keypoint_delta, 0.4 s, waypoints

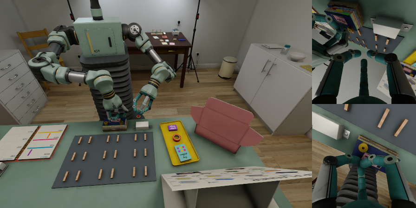R -203 567 560, 14 99 0, -99 14 4, 6, tips 0 -18 133, 6 -4 123, -7 -3 124. L -85 508 548, -47 60 -64, 64 74 22, 18, tips 0 17 146, 15 -9 146, -15 -9 147. Base. Camera 627, 1 64 77, 100 -1 0

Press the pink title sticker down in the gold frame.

R499519500505499499496500500t500500500i485499486m515499486 L500500500497497499503503501t500500500i500501500m501500500 B500500500
